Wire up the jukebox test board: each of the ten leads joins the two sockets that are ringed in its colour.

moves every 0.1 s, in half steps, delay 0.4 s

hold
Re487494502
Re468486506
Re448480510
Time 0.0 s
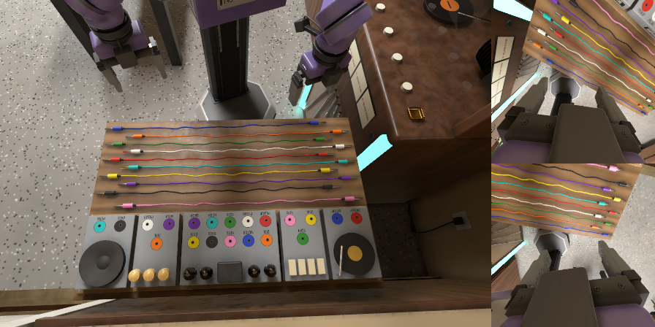C568 R439620349500600500408500460094e465555429 L542631350500600500408500461094e556583432

Re448480510
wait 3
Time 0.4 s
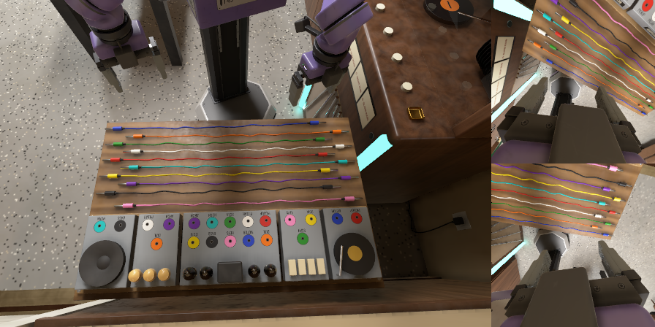C568 R439620349500600500408500461094e461554430 L542631350500600500408500461094e556583432

hold
hold
hold
hold
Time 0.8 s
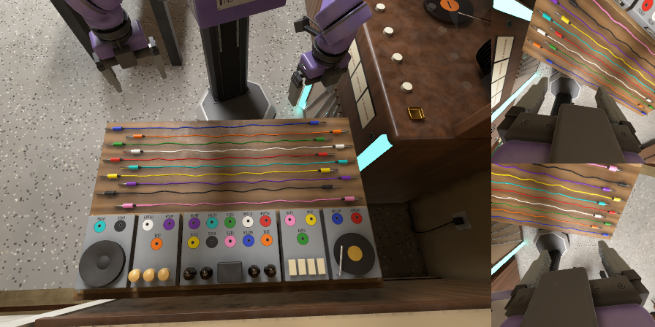C568 R439620349500600500408500460094e456552431 L542631350500600500408500461094e556583432

B506500492
B516500477
R499502497 L499502496 B528499460
B538498446
L495504490 B545498438
B548497435
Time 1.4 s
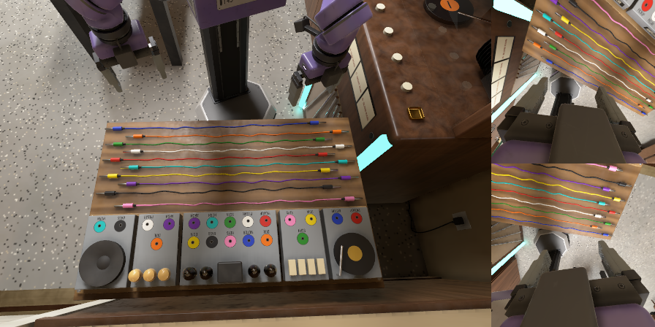C568 R437619349500600499407499463094e456552429 L539630347500600500407500463094e556583427

R497500501 B547497434
B543497440
L499498504 B535498452
B525499466
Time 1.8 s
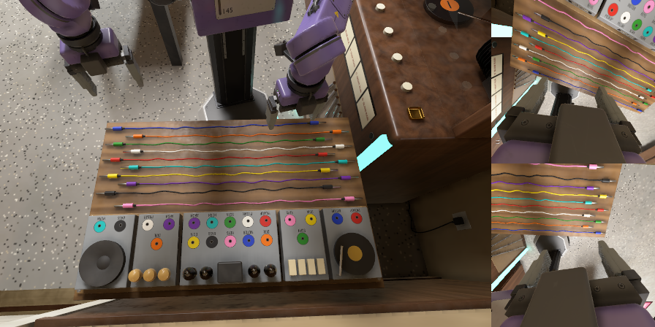C568 R419620342500600500402500480094e452552418 L519631320500600500402500480094e550583398

R503496503 L504498506 B513499483
hold
R506494506
L504496506
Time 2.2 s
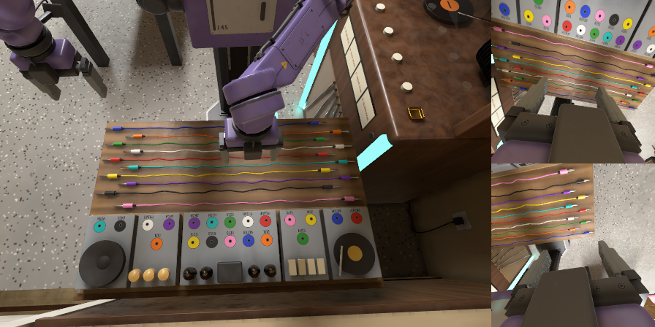C568 R402620338500600500400500495094e447552409 L498631302500600501400500496094e541583375

hold
hold
hold
hold
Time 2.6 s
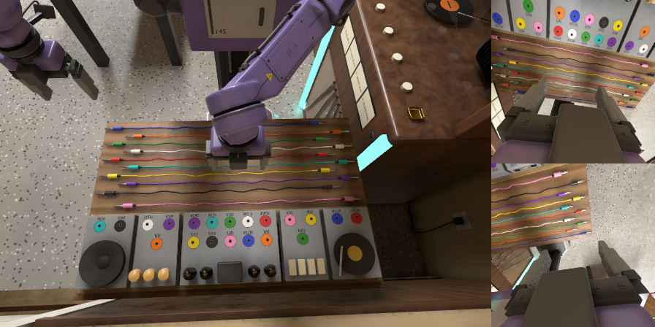C568 R402619339500600500400500496094e447552409 L498630303500600500400500496094e541583374

R502500501500500500460 L503498503500502500460 B500500500
R503506492504496506460 L515502501501506498460
R504514482511492510460 L528508499502514494460
R508526465521484520468 L553516499502526488464
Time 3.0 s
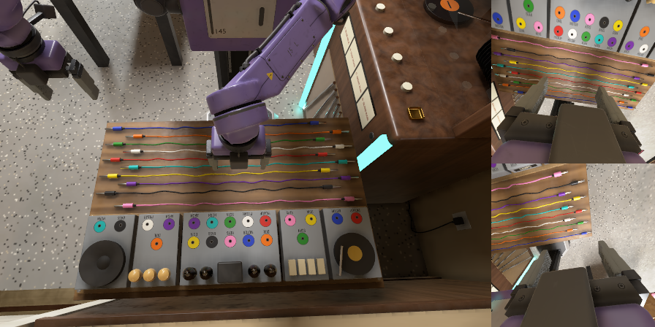C568 R402620339500600500400500496094e447552409 L498631302500600500400500496094e541582374

R510538451531476527500 L578524499504538482500
R516552434541468535500e513552397 L608530500506550475500
R518564422551460538500e495564382 L628538500510560470500
R518574413555454537500e485580375 L641544500514566465500
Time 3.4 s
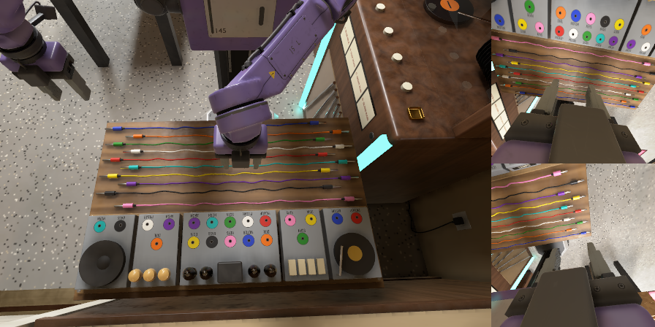C568 R402621337497600503400497494036e448553405 L500631302502600500400502501034e543582374

R518580409556450535500e487600374 L650548499517568461500
R516586408556442529500 L654552500520570460500
R518590409551438523500 L656556501525570458500e565512494
R518596413547430516500 L656562501531568458500
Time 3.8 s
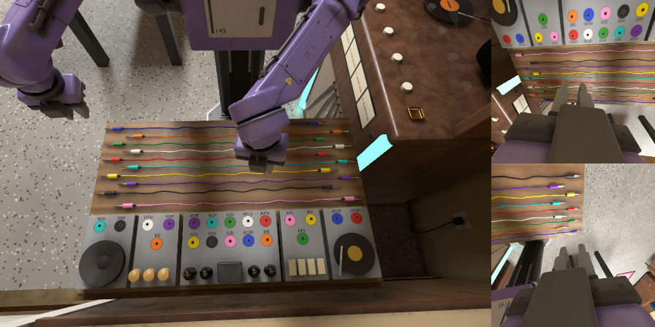C568 R404629327476594524405483473022e448563387 L517636302516599501405515528022e551579374

R516600419541426509500 L656568501535566459500
R514604427534420505500 L649576501540564461500
R514606433525418500500 L641582500544562464500e552548482
R511606442518416497500 L630588501545560466500
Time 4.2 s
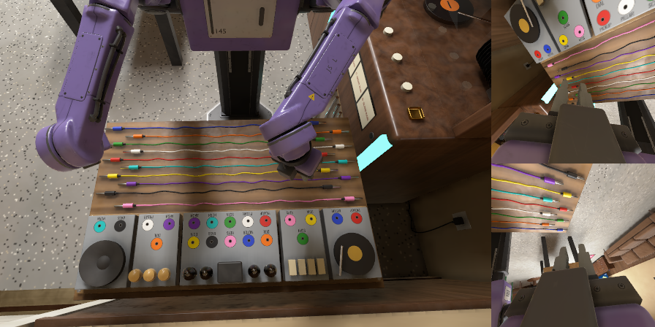C568 R407644310450577540425484436022e447582369 L544646302540592501432529567022e562580373

R511606449512414496500e516506501 L620596502545558471500
R509608459507416498500e509494505 L605608501544554475500
R509610467503424497500e499494502 L587618499541548478500
R508602477501446498500e497510495 L563618500528534484500
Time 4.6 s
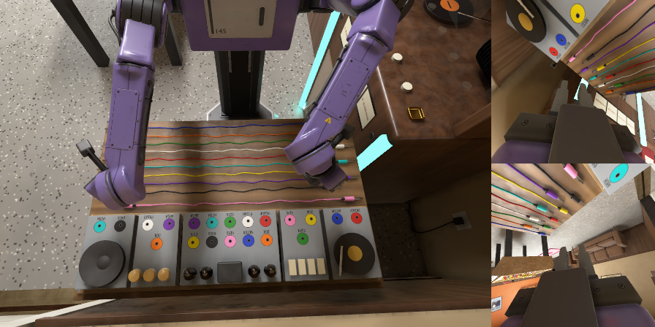C568 R409659300435570530454496411022e449594363 L565657301557582503461523589022e570587371

R505590485 L542610499
R503566492 L523584499
R501544496 L510556501
R500522500 L504530501
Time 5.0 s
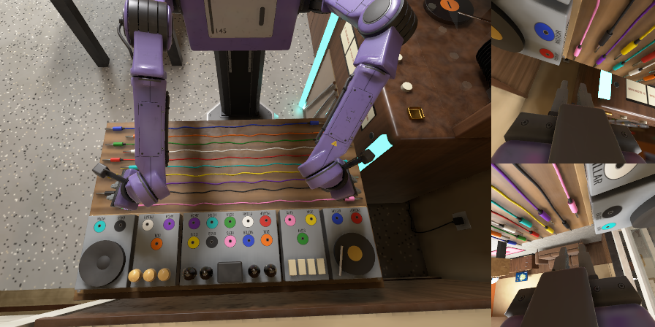C568 R410677294429570504495500400022e450594363 L581674301569573504491504599022e575598367

hold
hold
hold
hold
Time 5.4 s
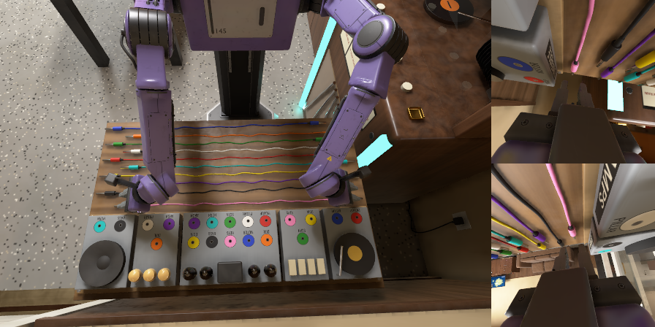C568 R411687292429570497504500400022e450599361 L585687301571570503496500600022e575604365

R499522497500498500500 L499520497
R497542495499496497500 L499540496499498502500
R497550495 L499548496
R500542494 L499544496
R501530498 L499530497e497526495
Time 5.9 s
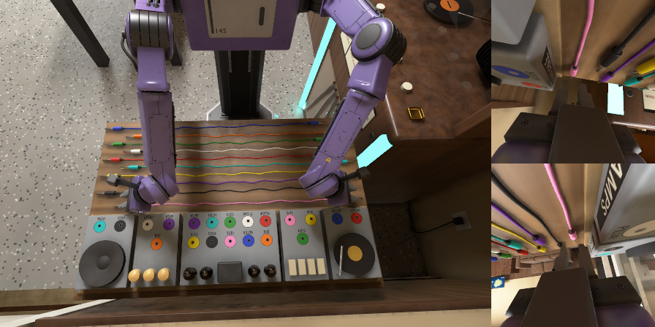C568 R411688292429571497504500400022e450599361 L586688301571571503496500600022e574605365

R500518500 L500518500
hold
R500506500
hold
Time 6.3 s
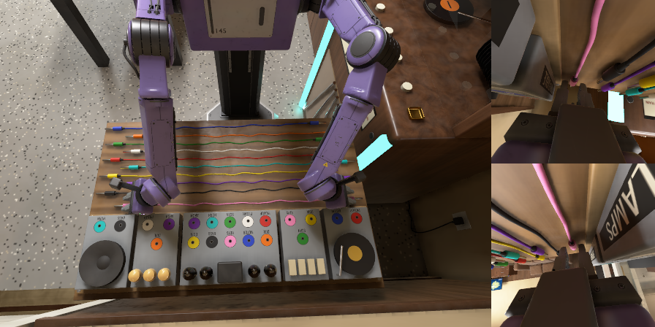C568 R410696292430571496506500400022e449604360 L585696300570571503495500600022e573610363

R500506500500500500478 L499506502500500500478
hold
L501506498
hold
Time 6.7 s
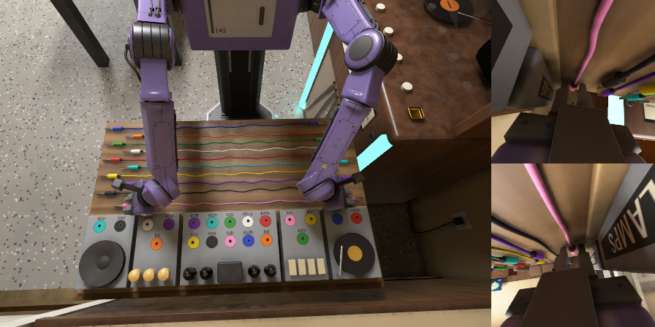C568 R410696292430571495506499400022e449605360 L585696300570571503495500600022e573611363

hold
hold
R499484502 L499484502
R499462510 L499462510
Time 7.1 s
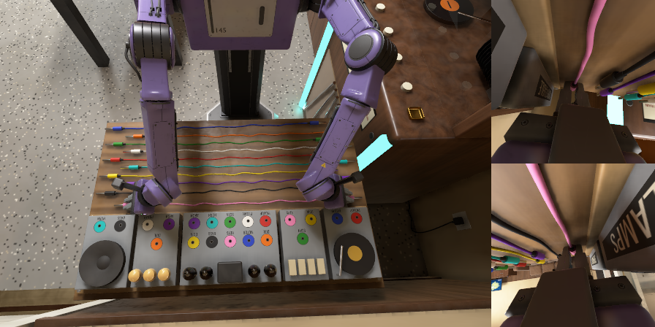C568 R411696292430571495506499400012e450605360 L585696300571571503495500600012e573611363

R498438537 L496438537
R495426572e503394541 L495426572499498502500e543412535
R492438613e493380553 L494438614497496503500e560402549
R495458644501500498500e492380563 L490458644495494509500e572404564
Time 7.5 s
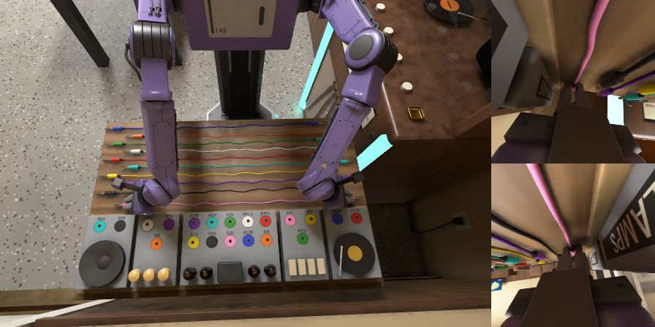C568 R410695292430571495506499400011e450603360 L585695300570571503496500600012e574609364

R503478657503500486500 L482476656485484527500e592414583
R519484652503500472500 L467484649475474544500e610428602
R563478614506502449500 L437478608468468557500e599450596
R613470567506502432500 L408470556467468561500e572472575
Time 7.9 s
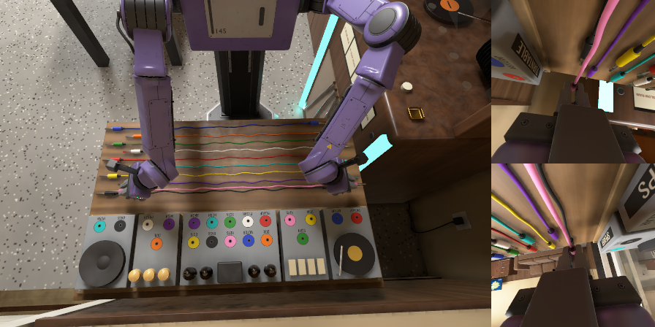C568 R410684310430572494507499400011e450585368 L584684318568573502494503600012e582594371

R651468523508500418500 L389466510468468559500e547488549
R668468497508500412500 L386466481468470557500
R674468484509498410500 L389468467469472555500
R678464477507500410500 L394468463470472553500
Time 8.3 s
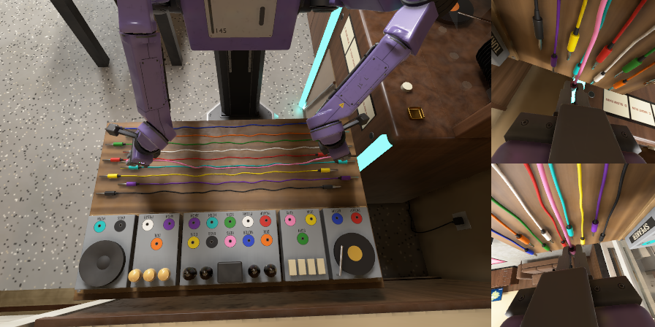C568 R420680327452587496506499400011e443568379 L575680334544590497476515596012e597585385

R678464473505504409500 L397468460470472553500e518510510
R670464464504510411500 L402466453470472551500e516512508
R655466452500524416500 L410468447471474549500e514516503
R638466440497538421500 L420470442474476548500
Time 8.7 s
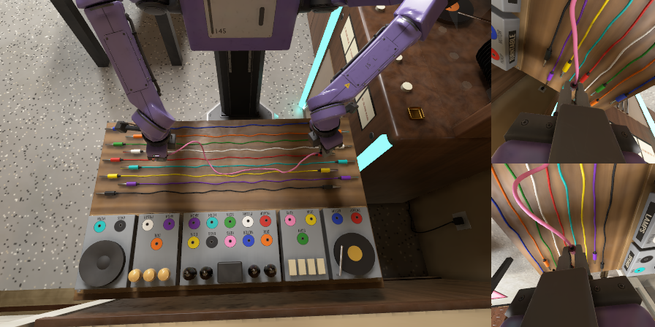C568 R448676325497600500506500400011e422566382 L557676330518597486456520587012e602584389

R616468429494552429500 L434472438475478544500
R599468419490560434500 L448472434475480542500
R578472404486566441500 L461472428474480540500
R561472387485570451500 L472474419474478542500
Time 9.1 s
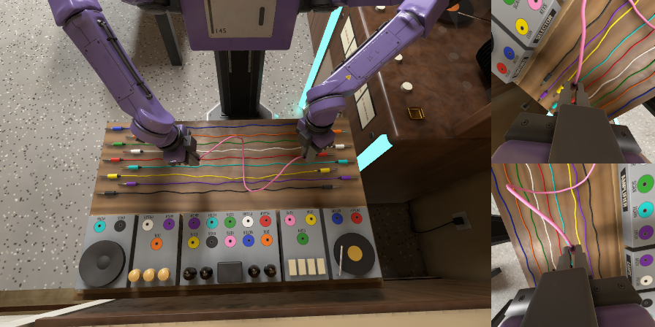C568 R472671317540591496493499400011e410575378 L543671322495596472439519577012e603586390

R548474366488578467500 L481474405472476546500e515534492
R540476349491582482500 L487476393471474549500e513542487
R534482334496578492500 L495482374472474547500e501548473
R531494331496568499500 L503496364474478542500e488550460
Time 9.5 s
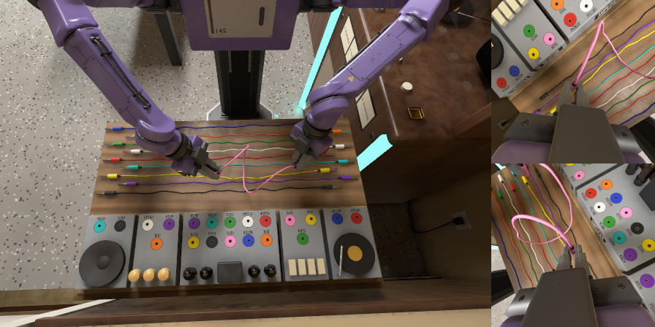C568 R485667302561575472458500409011e406582374 L537667310478588459427513567012e605588389

R523516356496546499500 L504522379482484530500e476550452
R516540394496526499500 L502546406e471548453
R506548439 L501550441494496506500
R501540471 L499540470
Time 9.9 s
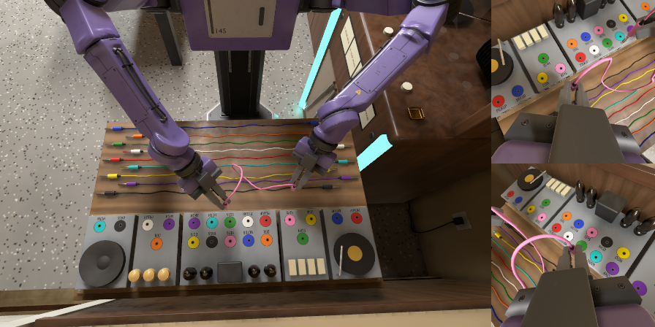C568 R490665277547571449426501433011e425582368 L535664291464574444417502555012e605595385

R499524489 L501524490
hold
hold
hold
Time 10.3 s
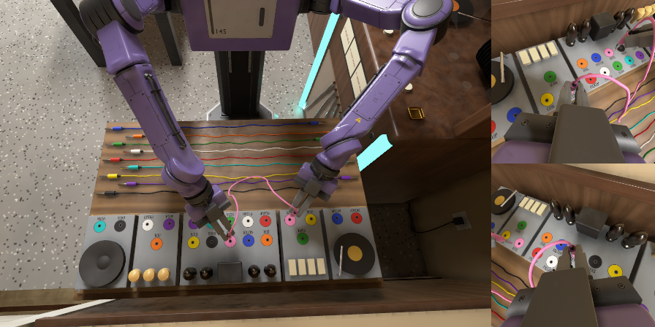C568 R491671266544571445421500438011e434591363 L535671282462571440415500553012e601601379

hold
hold
hold
hold
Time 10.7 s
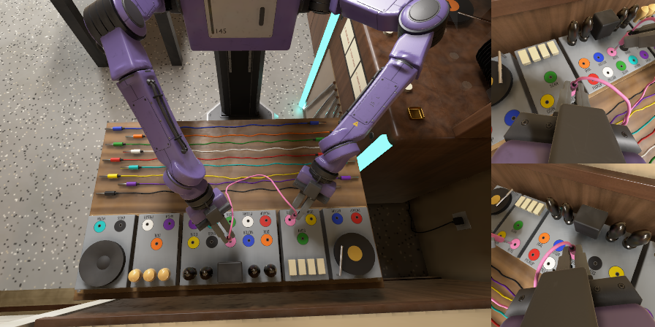C568 R491672266544570444421500438011e435592362 L535672282462570440415500553012e601602379

R501506498 L500506500
R501514498 L498512499
R501520498 L498520499
R501522498 L498522499
R500518500 L500518500
hold
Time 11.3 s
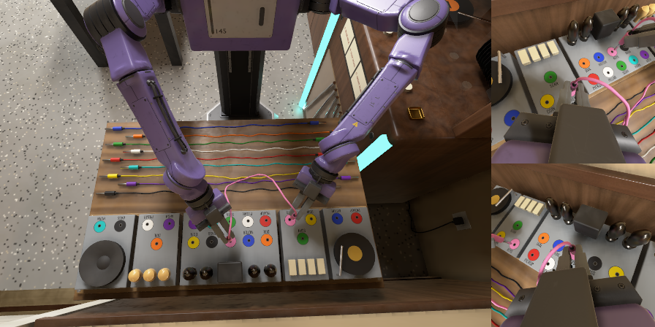C568 R491674266544570444421500438011e435593362 L535674282462570440415500553012e600602378

hold
hold
hold
R500518500 L500518500
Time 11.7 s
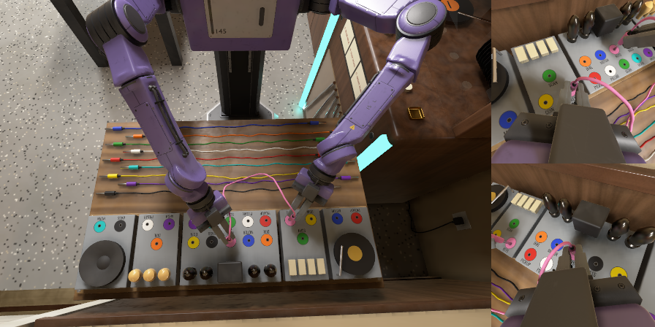C568 R491676266544570444421500438011e435595361 L535676281462570440415500553012e600603378

R500536500 L500538500
R500552500 L500552500
R500558500 L500558500e492526487
R500556500 L500556500
R498558499 L501556498
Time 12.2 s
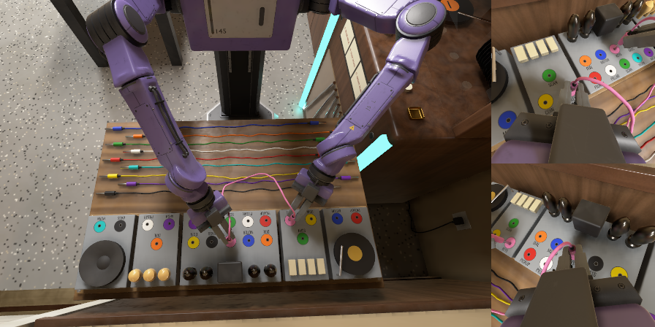C568 R491677266544570444421500438011e435596361 L535677282462570440415500553012e599604377

R498548499 L501544498
R500538500 L502540501
R500522500 L502522501
R500504500 L502504501
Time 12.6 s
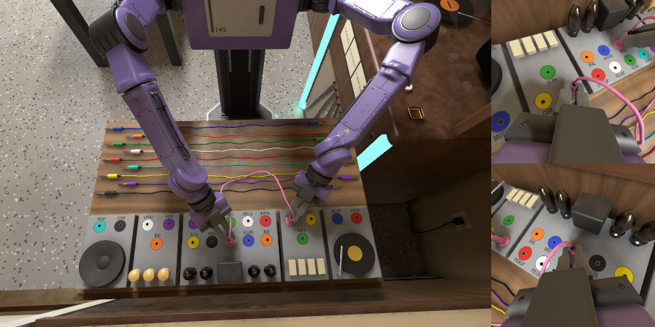C568 R491682266545568442421500439012e434601359 L535682282461568438415500553012e599606376

R500500500 L502500501
hold
hold
hold
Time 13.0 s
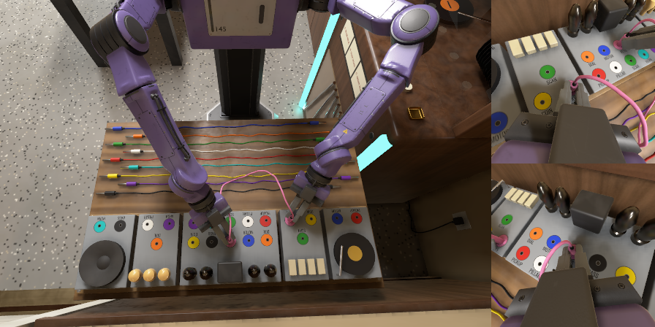C568 R491683266545568442421500439012e433600359 L535682282461568438415500553012e599606376

hold
R497500501502500501510 L500500500502500501510
hold
hold
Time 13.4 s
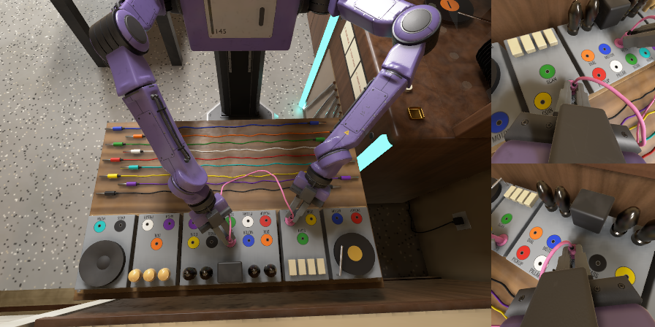C568 R491682266544570444421500438012e434599360 L535682282462570440415500553012e599606376

L500500500500500500500
R499490504 L501492503
R496476507498500499500 L504480506
R484450516 L510460514
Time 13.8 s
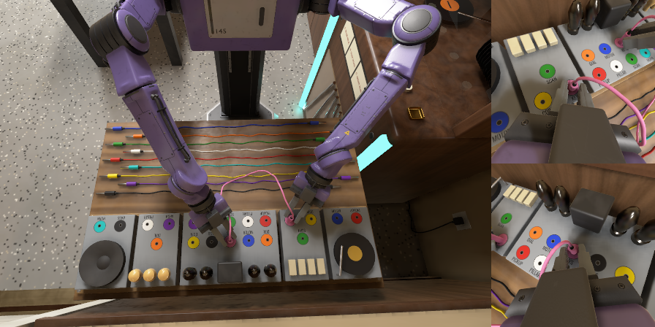C568 R491683266544570444421500438022e434599360 L535683282462570440415499553022e599606376

R470424526 L516436522498500499500
R451402541505490510500 L525416533503506486500e533464540
R425390553514472528500 L539398542508518463500
R403390563523456545500 L552394553516528440500
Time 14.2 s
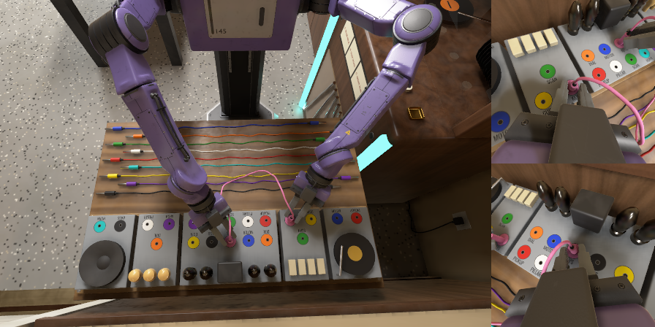C568 R491680266544570444421500438022e433596361 L536681282462570440415499553022e600604377

R380404570525448559500 L566398562520534427500
R361424576527446566500 L578414570525534420500
R348446578525446571500 L593432575530532417500e490438530
R341468580525448576500 L604458579534530416500
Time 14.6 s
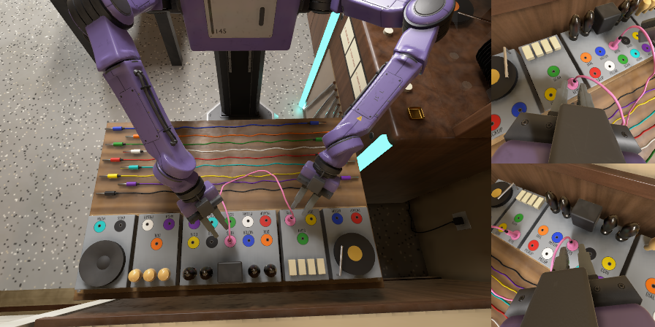C568 R483665273543575450426496432022e427582368 L541668287467575443418508557022e604597384

R338490581524452580500 L615484580540528418500
R337510579524458582500 L615514578544526420500
R339530577524462586500 L610540574549526423500e470480488
R345552573524468588500 L600566567552524425500e458494467
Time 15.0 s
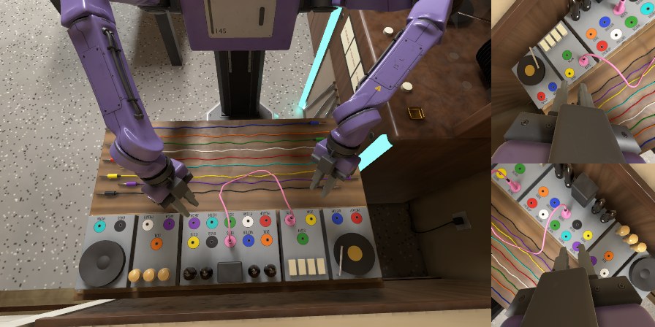C568 R461654285525593471453485413022e424572376 L553654298494590457439531573022e603586389

R353574569525472589500 L588588559557524428500e447510444
R368596562525476589500 L573606547561526432500e430528424
R386618553527480589500 L558620536564528435500e416550409
R413626541525484578500 L541620524554524444500e418564412
